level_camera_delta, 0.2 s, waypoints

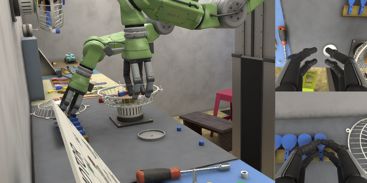R -282 311 1110, -48 87 -16, -31 0 95, 0, tips 18 -6 145, 18 6 145, -18 11 146, -18 -12 146. L -9 195 860, 0 100 0, -32 0 95, 21, tips 19 19 146, 18 -19 146, -18 -18 147, -18 19 146. Base. Camera 355, -1 22 98, 100 7 0

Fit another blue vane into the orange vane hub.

R500490500t500499500i500500500m500495498r500505498 L500500500500500500501t500500500i500500500m500500500r500500500 B500500500
